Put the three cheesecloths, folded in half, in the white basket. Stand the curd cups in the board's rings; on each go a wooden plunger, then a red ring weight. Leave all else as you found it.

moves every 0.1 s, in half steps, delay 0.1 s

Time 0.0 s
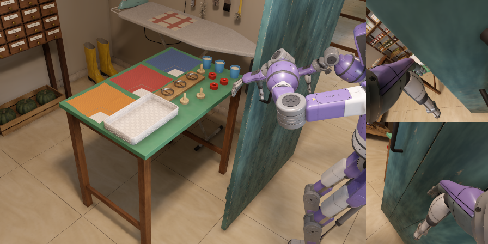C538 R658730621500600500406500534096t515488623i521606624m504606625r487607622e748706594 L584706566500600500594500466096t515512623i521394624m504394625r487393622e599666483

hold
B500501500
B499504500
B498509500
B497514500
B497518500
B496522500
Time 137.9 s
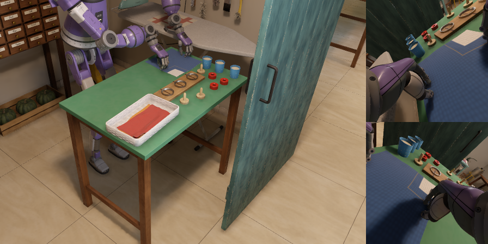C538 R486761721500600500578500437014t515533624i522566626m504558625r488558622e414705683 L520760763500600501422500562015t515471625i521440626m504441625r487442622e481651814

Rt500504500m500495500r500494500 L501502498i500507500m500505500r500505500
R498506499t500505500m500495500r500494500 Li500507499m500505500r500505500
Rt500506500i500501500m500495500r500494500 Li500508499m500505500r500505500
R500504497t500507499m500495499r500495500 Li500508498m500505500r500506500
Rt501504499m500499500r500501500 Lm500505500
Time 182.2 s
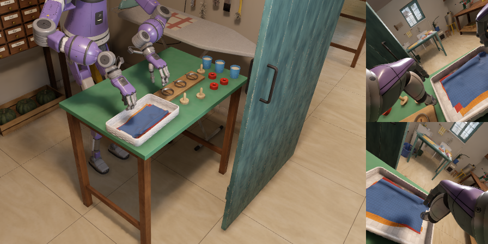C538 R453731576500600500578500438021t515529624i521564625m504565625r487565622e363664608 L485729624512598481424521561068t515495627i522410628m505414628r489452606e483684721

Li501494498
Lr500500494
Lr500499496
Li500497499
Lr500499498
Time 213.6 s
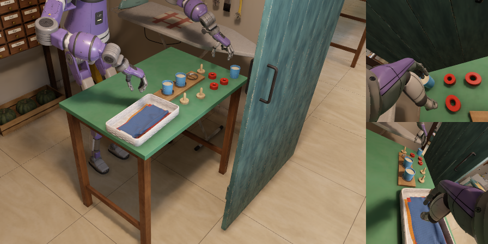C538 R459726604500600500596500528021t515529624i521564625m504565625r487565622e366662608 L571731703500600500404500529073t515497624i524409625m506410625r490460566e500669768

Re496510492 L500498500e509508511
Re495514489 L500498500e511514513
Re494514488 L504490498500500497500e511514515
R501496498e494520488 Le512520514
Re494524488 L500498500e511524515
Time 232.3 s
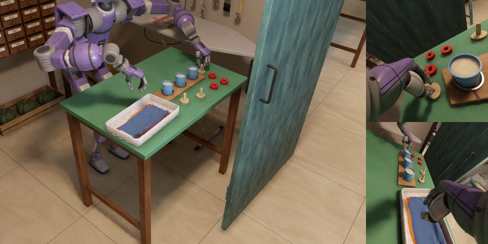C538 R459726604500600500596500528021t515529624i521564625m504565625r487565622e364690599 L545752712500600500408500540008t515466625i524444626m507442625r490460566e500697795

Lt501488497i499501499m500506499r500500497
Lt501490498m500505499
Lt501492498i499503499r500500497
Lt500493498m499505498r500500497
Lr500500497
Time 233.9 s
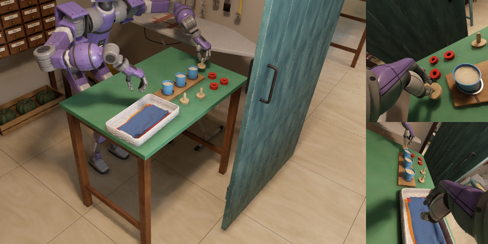C538 R459726604500600500596500528021t515529624i521564625m504565625r487565622e364689599 L545741713500600500408500540006t516464625i523443625m506443626r490459559e500694795

L494450491501500498500t499493498r500499499
L491456486
L487466481
L482480474500502500500
L479488467500506500500
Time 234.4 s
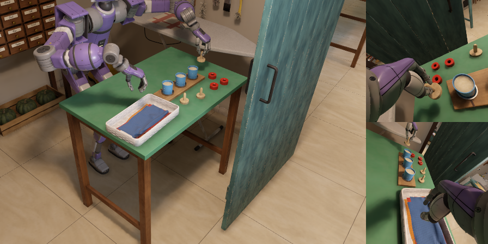C538 R459726604500600500596500528021t515529624i521564625m504565625r487565622e364689599 L543730710501600500408500540006t515464625i523443625m506443626r490458558e502692792

L475494459500506500500
L471496454500506500500
L471498454500506500500
L472500457499506502500e516506465
L474504464
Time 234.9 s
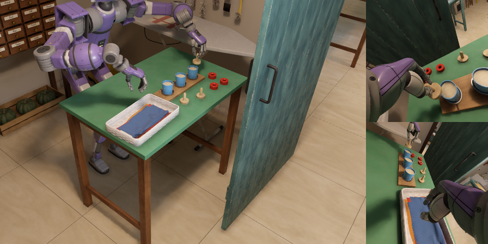C538 R459726604500600499596500528021t515529624i521564625m504565625r487565622e364689599 L536728699501600500411501545006t515464625i523443625m506443626r490458558e506696784

L478508469500504500500
L485512477
L489512485500502500500
L493506492
L497502498
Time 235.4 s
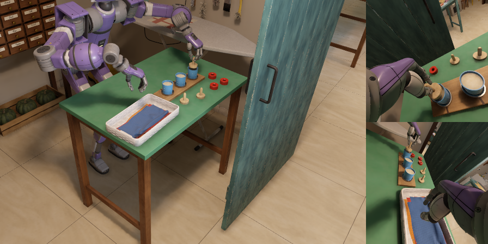C538 R459726603500600500596500528021t515529624i521564625m504565625r487565622e364690599 L531730692500600500412500547006t515464625i523443625m506443626r490458558e508698778

Lt499494498i500502499m500505497
hold
hold
hold
hold
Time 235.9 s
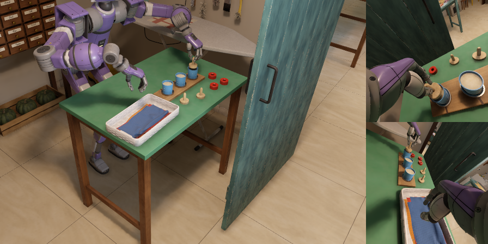C538 R459726604500600500596500528021t515529624i521564625m504565625r487565622e364690599 L531730691500600500412500548006t515465625i524443625m506443625r490458558e508698777

Lt499492498m500505498
L502504501
L502506501r500500499
L502508501m499506498
L500508500500502500500
L500508500m500506497
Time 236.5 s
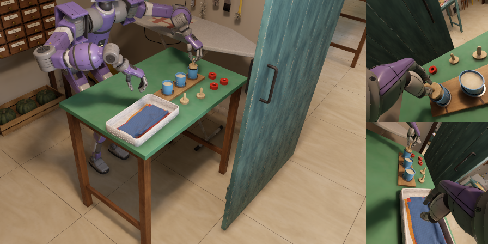C538 R459726604500600500596500528021t515529624i521564625m504565625r487565622e364690599 L531732691500600500412500548006t515464625i524443625m506443625r490458558e508699778

L500508500
L500508500t499492498m500506497
L500508500
L500508500t499491497m499507497r500499499
L500506500
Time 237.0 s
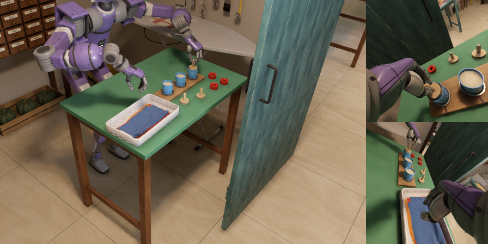C538 R459726604500600500596500528021t515529624i521564625m504565625r487565622e364690599 L531734691500600500413500548006t515464625i524443625m506443625r490458557e508699778

L500506500
Lr500500499
hold
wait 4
Lt499496499i500501500m500504499
Lt500501500i500501500m500501500
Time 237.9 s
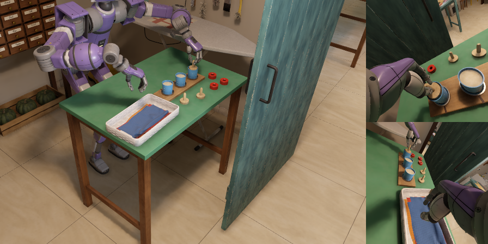C538 R459726604500600500596500528021t515529624i521564625m504565625r487565622e364690599 L531735691500600500412500548006t515464625i524443625m506443625r490457556e508700778

Li500499500m500499500
Lt500501500i500498500m500498500
Lt500501500i500497500m500497500
Lt500502500i500496500m500497500
Lt500508500i500491500m500492500r500501504
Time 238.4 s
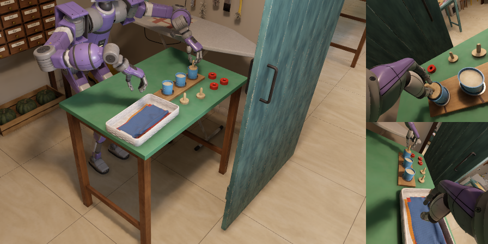C538 R459726604500600500596500528021t515529624i521564625m504565625r487565622e364690599 L531735691500600500412500548010t515466625i524442625m506441626r490457556e508700778

Lt500510499i500490500m500490499r500501505
Lr500501505
Lm500496500r500501505
Lt500501500r500501505
Lr500501504
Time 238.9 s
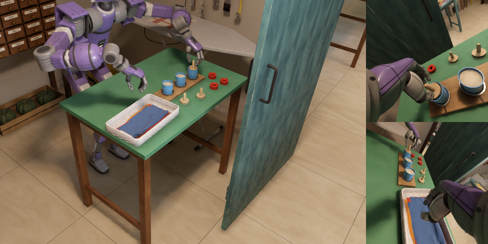C538 R459726604500600500596500528021t515529624i521564625m504565625r487565622e364690599 L531735691500600500412500548031t515476624i524431625m506431625r490458562e508700778

hold
hold
L500486500
L500474500
L501464498
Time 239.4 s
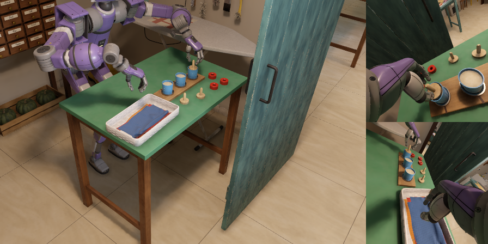C538 R459726604500600500596500528021t515529624i521564625m504565625r487565622e364690599 L531733691500600500412500548031t515476624i524431625m506430625r490459566e508700778

L503464492499500502500
L509470474
L513480458502504501500
L514490453502506501500
L514498453500506500500
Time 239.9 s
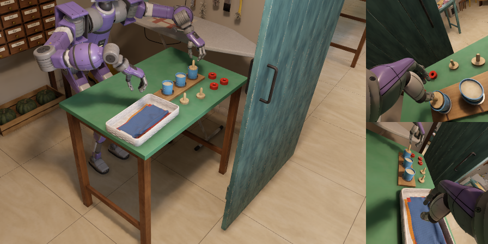C538 R459726604500600499596500528021t515529624i521564625m504565625r487565622e364690599 L533726685499600500413499550031t515476624i524431625m506430625r490459566e510698772

L513506452498506499500
L511508451498508499500
L511510451500508500500
L511510451500506500500e505500459
L510512453498506499500
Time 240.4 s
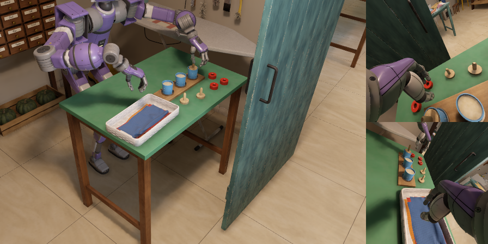C538 R459726604500600499596500528021t515529624i521564625m504565625r487565622e364690599 L536727674499600500416499555031t515476624i524431625m506430625r490459566e512701760

L510512453498508499500
L510514455500508500500
L510514455501506498500
L509518454498504499500
L510520453498504499500
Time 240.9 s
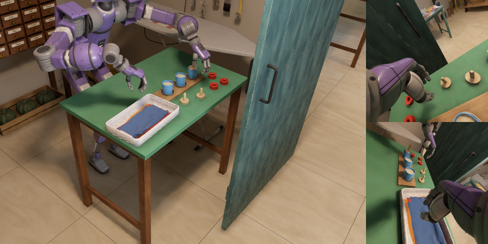C538 R459726604500600499596500528021t515529624i521564625m504565625r487565622e364689599 L539731660499600501420499560031t515476624i524431625m506430625r490459566e513701749

L510526455500506500500
L508528459500506500500
L506532468498504499500
L506534475498504499500
L506542482
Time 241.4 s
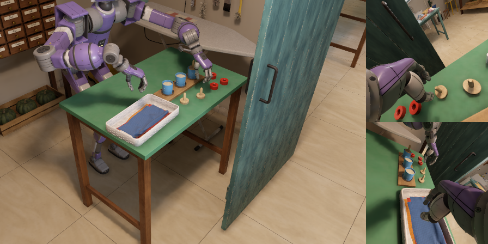C538 R459726603500600499596500528021t515529624i521564625m504565625r487565622e364689599 L540737650499600500423499564031t515476624i524431625m506430625r490459566e511704739

L504546488500502500500
L501546496
L500540500
L500532500e499508504
L500522500
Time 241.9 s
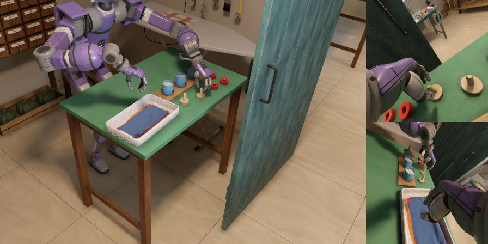C538 R459726604500600500596500528021t515529624i521564625m504565625r487565622e364689599 L541750647499600500424499565031t515476624i524431625m506430625r490459566e509709737

hold
hold
L500500500
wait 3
Lt500495500i500504500m500505500
hold
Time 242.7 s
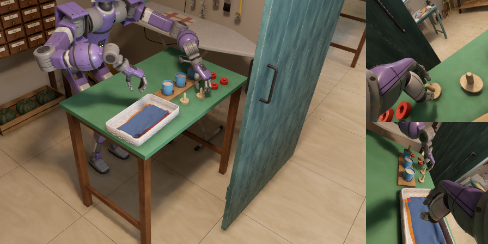C538 R459726604500600500596500528021t515529624i521564625m504565625r487565622e364690599 L541752647499600500424499565031t515476624i524431625m506430625r490459566e509710737

Li500504500m500505500
Lt500496500i500505500m500505500
Lt500496500m500505500
Li500505500m500505500
Lt500496500i500505500m500505500
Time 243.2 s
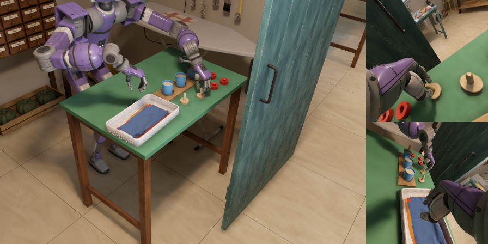C538 R459726604500600500596500528021t515529624i521564625m504565625r487565622e364690599 L541752647499600500424499565016t515469624i524438625m506439625r490459566e509710737

Lt500496500i500505500m500505500
Lt500496500i500505500m500505500
Lt500501500i500505500m500505500
Lm500500499
Lt500494498i499501499m500502498
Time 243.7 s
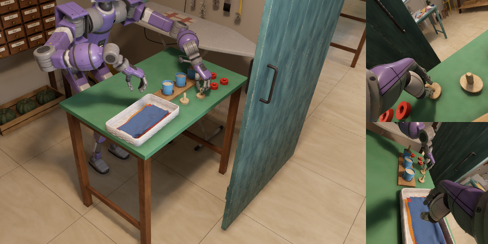C538 R459726604500600500596500528021t515529624i521564625m504565625r487565622e364690599 L541752647499600500424500565008t515467625i524444626m506445626r490459566e509710737

Lt501488497i499502499m500503498r500500497
Lt501491498i499500499m500502499
Lt500494498i499502499m500503499r500500497
Li499503499r500500497
hold
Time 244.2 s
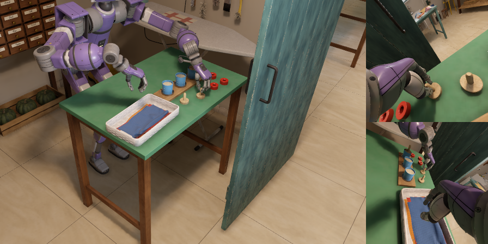C538 R459726604500600500596500528021t515529624i521564625m504565625r487565622e364690599 L541752647499600500424499565007t515465624i524443625m506444625r490459562e509710737

Lt500494499r500500497
Lr500499498
Lr500499498
Lt500493498
Lr500499499
hold
L500494500t500493498i499504499r500499499
L500480500
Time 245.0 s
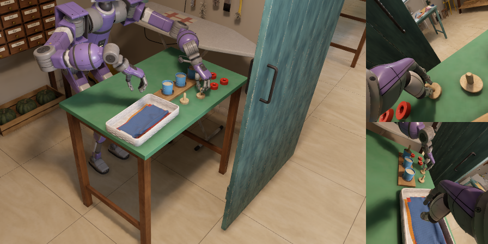C538 R459726604500600500596500528021t515529624i521564625m504565625r487565622e364690599 L541752647499600500424499565006t515465624i524444626m506444625r490458558e509710737

L500464500r500500499
L500454500500502497500i499504498m500504498
L495448504t500492497
L489444509500500500500r500500499
L481448516
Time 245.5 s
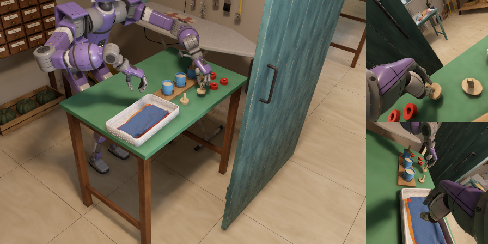C538 R459726604500600500596500528021t515529624i521564625m504565625r487565622e364690599 L541742647501600500425501566006t515465624i524444625m506444625r490458557e510706737

L475454521
L469464525
L466472527500498500500
L462478529e505486524
L459482532502498501500
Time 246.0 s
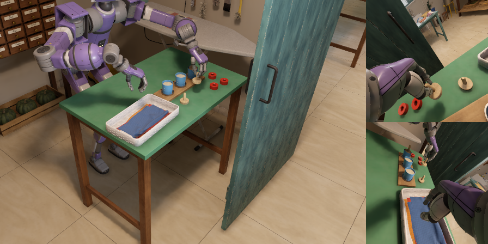C538 R459726604500600500596500528021t515529624i521564625m504565625r487565622e364690599 L535732652501600500424501565006t515465624i524444625m507445625r490457556e512703742

L457486535502496501500
L458492537
L456496537500498500500
L456500537
L457502535
